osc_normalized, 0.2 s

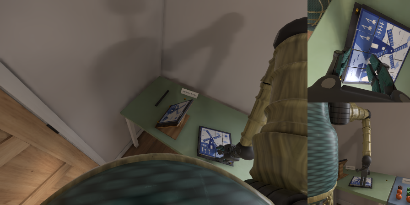R 335 -469 41, 24 3 -97, 89 -41 20, 56. Camera 126 -11 883, 63 -8 -77, -12 -99 0

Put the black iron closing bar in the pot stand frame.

[0.012, 0.002, 0.048, 0.000, 0.000, 0.000, 0.00]
